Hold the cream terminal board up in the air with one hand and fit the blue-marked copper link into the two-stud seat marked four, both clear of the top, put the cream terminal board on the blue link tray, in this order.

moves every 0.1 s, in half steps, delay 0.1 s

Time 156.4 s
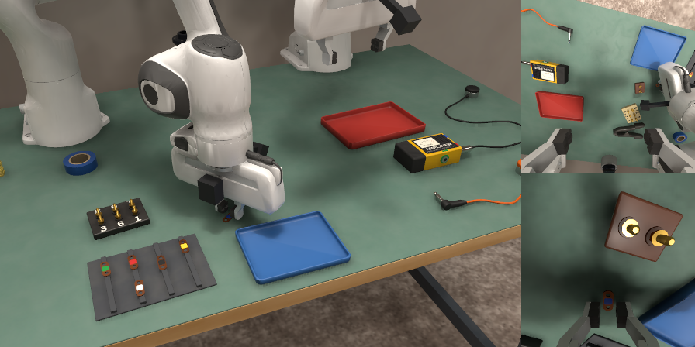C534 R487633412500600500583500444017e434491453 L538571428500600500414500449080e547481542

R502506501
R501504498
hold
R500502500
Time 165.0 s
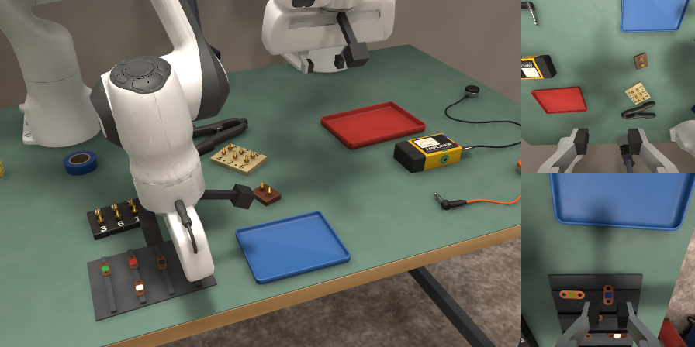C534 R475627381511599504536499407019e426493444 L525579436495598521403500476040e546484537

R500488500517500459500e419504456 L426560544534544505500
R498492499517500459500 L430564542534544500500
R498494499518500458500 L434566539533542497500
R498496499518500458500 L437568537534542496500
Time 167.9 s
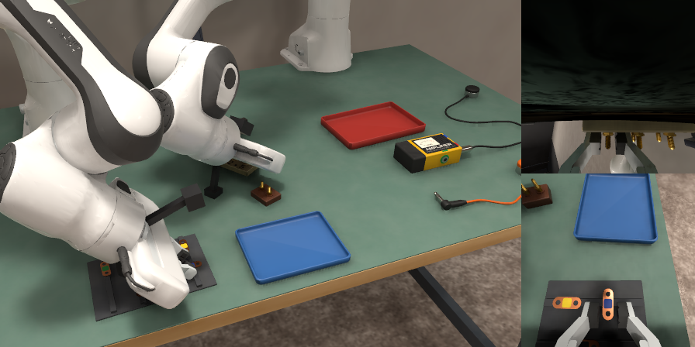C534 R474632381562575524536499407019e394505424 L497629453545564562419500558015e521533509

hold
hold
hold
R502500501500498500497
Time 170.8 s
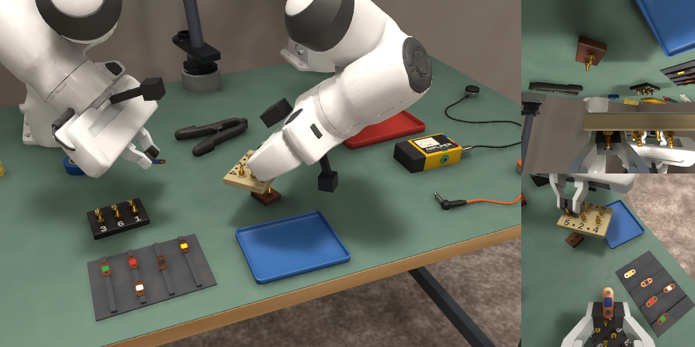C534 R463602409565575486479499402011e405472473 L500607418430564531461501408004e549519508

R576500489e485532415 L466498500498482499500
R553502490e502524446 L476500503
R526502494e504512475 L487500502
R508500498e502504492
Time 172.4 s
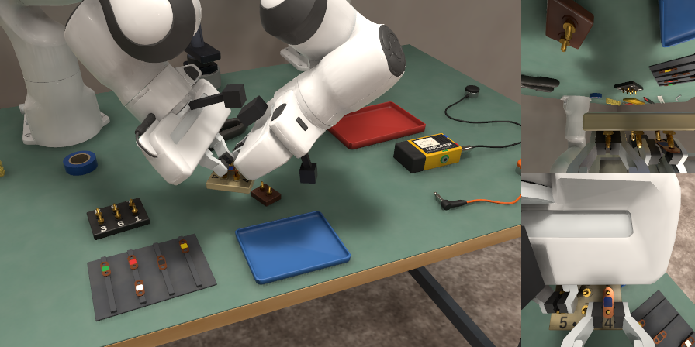C534 R489604404565575484475501403011e406482448 L491606418426565519475500403004e547513511

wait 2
R498502499
R498506499499502502500
R500508500
R500508500
R500510500
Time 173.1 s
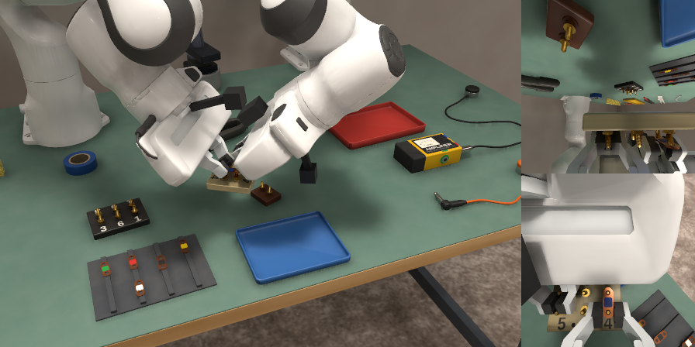C534 R489605404564575483474500403011e407483448 L491606418426565519475500403005e547513511

R500510500
R500506500
R500504500
hold
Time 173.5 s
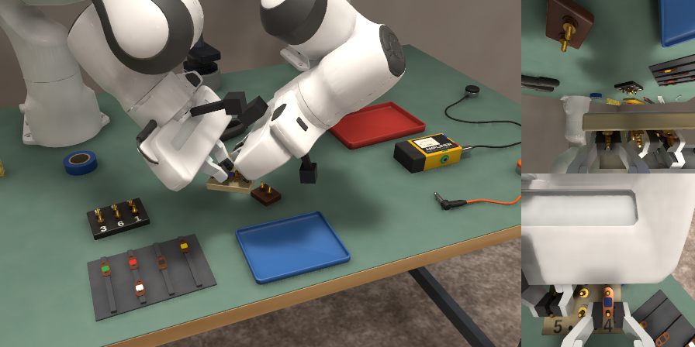C534 R489607404564575483474500403011e408483447 L491606418426565519475500403004e547513511

hold
hold
R500500500500500500510
R500500500500500500505
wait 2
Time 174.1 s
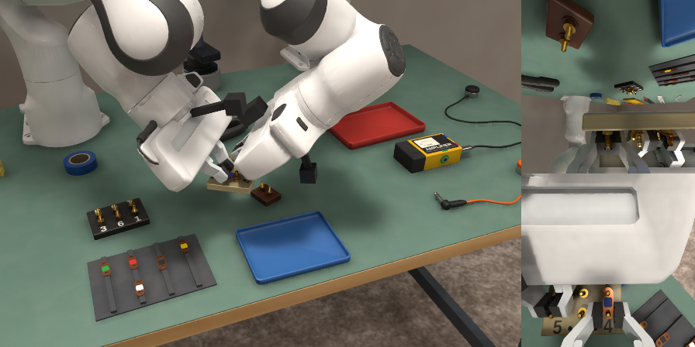C534 R489607404564575483474500403011e408484447 L491606418426565519475500403004e547513511

hold
hold
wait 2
R485482503
R468466508
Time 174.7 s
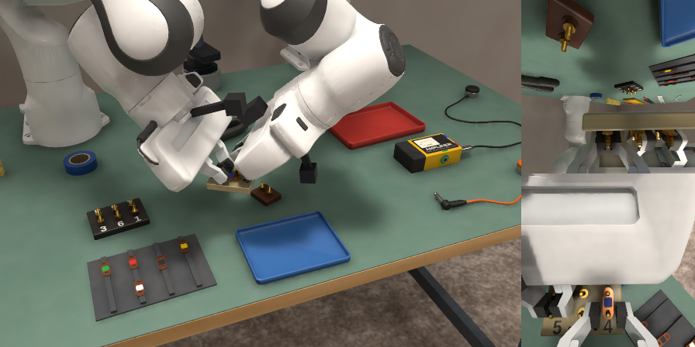C534 R489607404564575483474500403016e408484447 L491606418426565519475500403004e547513511

R458460511e461468547
R452466513e468466560 L502500496500498500500
R451468510499500497500e499460595 L507504490499492502500
R456472510e551460641 L513506484499488502500
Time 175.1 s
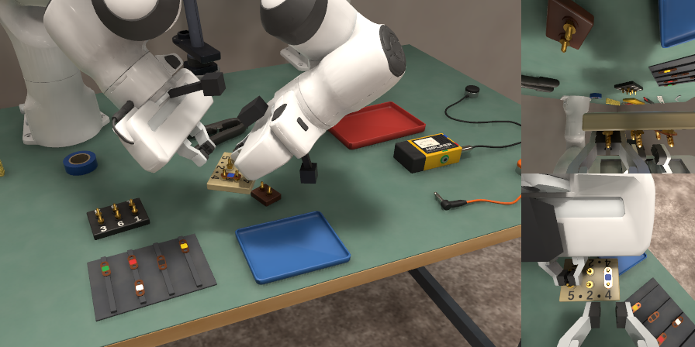C534 R480599406564575483474500403016e401477457 L492606418426565519476500403004e547514511

R455478512499498502500e587476667 L519508481500486500500
R455480512 L529514468498480499500
R459476510500500500500 L544526448498468499500
R474482506 L554534443500462500500
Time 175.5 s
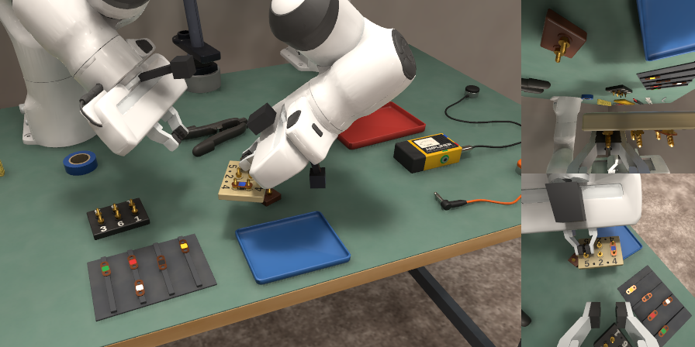C534 R471594409564575483475500403016e415472488 L496609413424564510487500401004e548515510

L551536443500462500500
R500498500 L542534452498464499500
L531532464498466499500
L521526477498472499500
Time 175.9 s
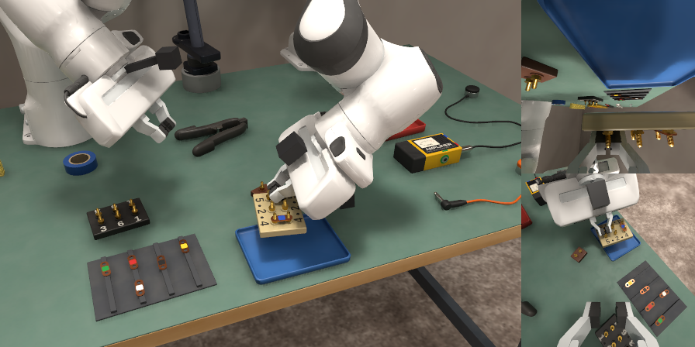C534 R467592410564575483475500403016e417473497 L506616401424565489515500401004e551521508

L510520490499480497500
L502512496499488497500
hold
hold
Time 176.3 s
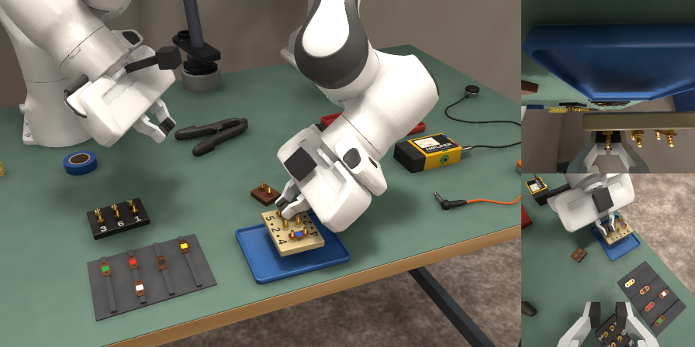C534 R467592410564575483475500403016e417473497 L509621398428565477530499405004e550522507

L499512502497500501500
L498524504496502503500
L500530504
L502522501
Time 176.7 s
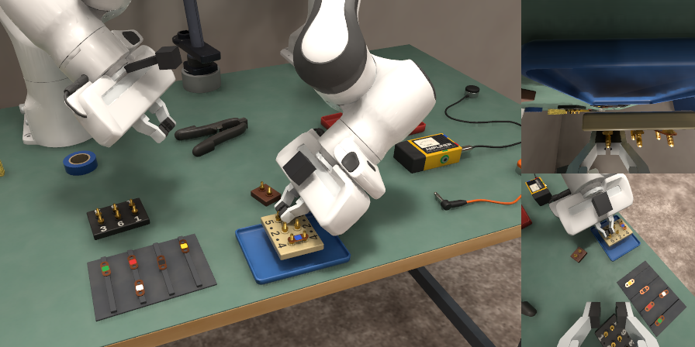C534 R467592410564575483475500403016e417473497 L508623398427565476530498405004e551524506

L500520500
L500514500
L500506500
L500502500498498499500
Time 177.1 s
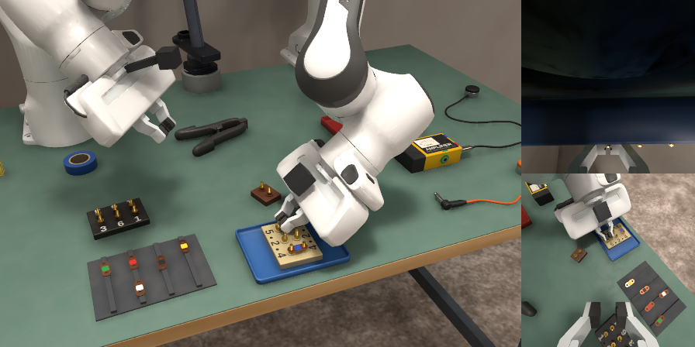C534 R467592410564575483475500403016e417473497 L508628398427564476530498405004e551527505

hold
hold
L500500500500502500510
hold
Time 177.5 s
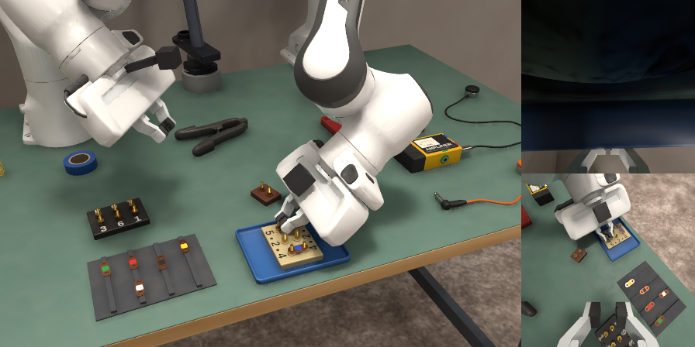C534 R467592410564575483475500403016e417473497 L509628398428564475531497405004e551527505

hold
hold
hold
hold
L500484500
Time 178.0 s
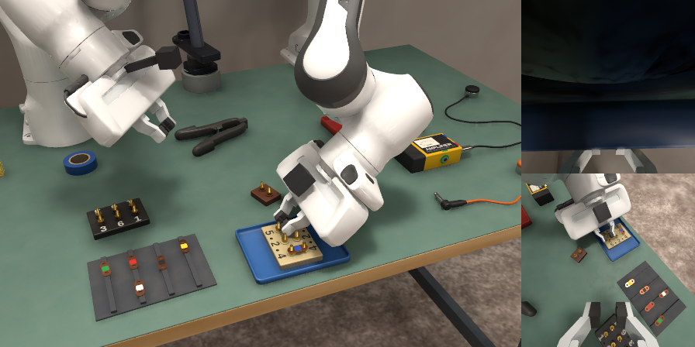C534 R467592410564575483475500403016e417473497 L509628398427564476530497405014e551527505

L500466500
L503454499
L507454504
L517446507
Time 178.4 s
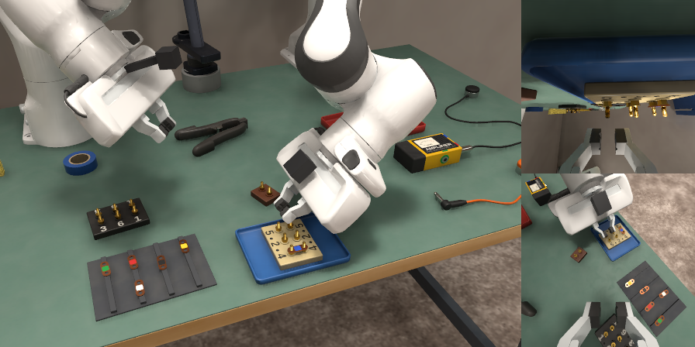C534 R467592410564575483475500403016e417473497 L509621398427564475530497405014e551522507

L528438508
L531440510
L531448510
L525462509
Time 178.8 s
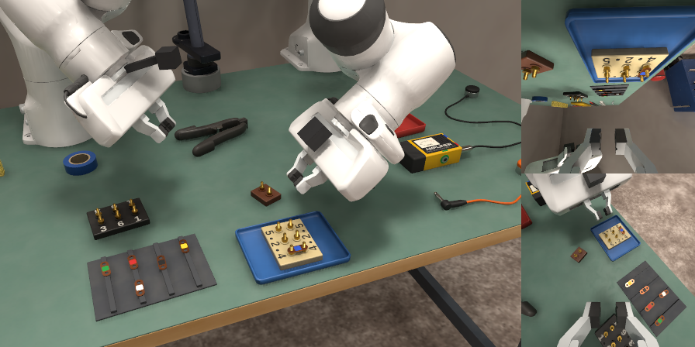C534 R467592410564575483475500403016e417473497 L515608400428564475530497405014e553513511

L519472508
L509486505
hold
hold
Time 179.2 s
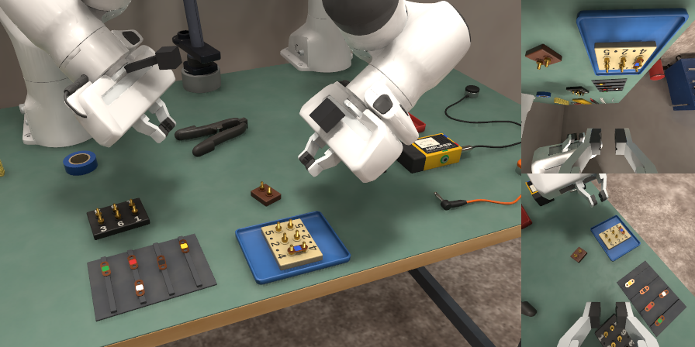C534 R467592410564575483475500403016e417473497 L518603401428564475530497405014e555508514

hold
hold
hold
hold
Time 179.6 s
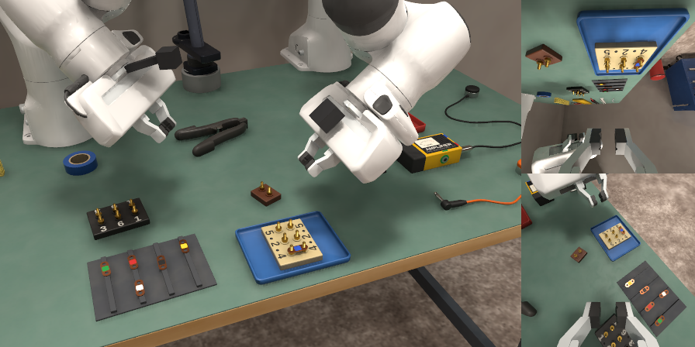C534 R467592410564575483475500403016e417473497 L518603401428564475530497405014e555508514

hold
hold
hold
hold
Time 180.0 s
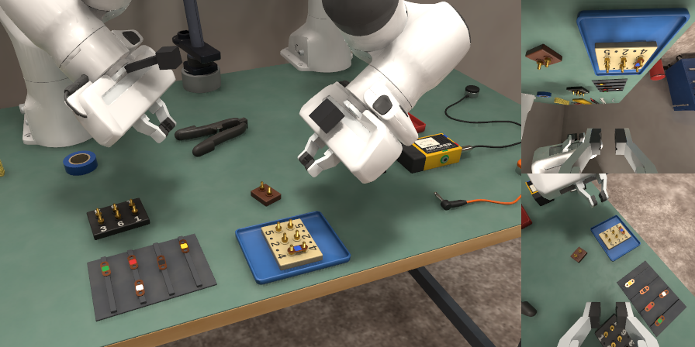C534 R467592410564575483475500403016e417473497 L518603401428564475530497405014e555508514

done
